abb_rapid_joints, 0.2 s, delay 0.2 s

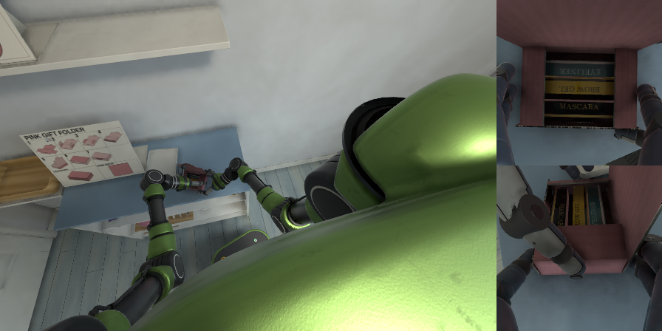R joints -5 1 73 66 -82 6, 511 0 22, 57 64 -52, 76 -65 3, 85, tips 0 -51 146, 12 52 147, -12 52 147. L joints -7 9 80 46 -94 41, 548 44 41, 37 -33 -87, -72 -70 -4, 126, tips 0 72 147, 12 -73 147, -12 -73 147. Torso joints 707. Base. Camera 88 -32 893, 40 -23 -89, -51 -86 0
T_ROB_R: MoveAbsJ [-5.3,0.5,73.1,66.4,-81.6,5.9], vmax, fine, tool0;
T_ROB_R: g_MoveTo 85.4;
T_ROB_R: Set_thumb [0.0,-50.7,145.9];
T_ROB_R: Set_index [11.5,51.7,147.4];
T_ROB_R: Set_middle [-11.5,51.9,147.2];
T_ROB_L: MoveAbsJ [-7.2,8.9,79.7,45.9,-93.9,40.7], vmax, fine, tool0;
T_ROB_L: g_MoveTo 126.1;
T_ROB_L: Set_thumb [0.0,71.8,146.5];
T_ROB_L: Set_index [11.5,-72.7,147.1];
T_ROB_L: Set_middle [-11.5,-73.3,146.5];
Set_torso [706.6];
Set_base [0.0,0.0,0.0];

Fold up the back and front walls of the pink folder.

T_ROB_R: MoveAbsJ [-5.2,0.6,72.9,66.3,-81.7,5.9], vmax, fine, tool0;
T_ROB_R: g_MoveTo 70.7;
T_ROB_R: Set_thumb [0.0,-23.0,142.8];
T_ROB_R: Set_index [11.5,30.4,146.3];
T_ROB_R: Set_middle [-11.5,25.6,145.1];
T_ROB_L: MoveAbsJ [-6.8,9.6,80.2,45.8,-96.2,40.2], vmax, fine, tool0;
T_ROB_L: g_MoveTo 106.6;
T_ROB_L: Set_thumb [0.0,56.5,150.3];
T_ROB_L: Set_index [11.5,-60.0,150.7];
T_ROB_L: Set_middle [-11.5,-59.8,150.4];
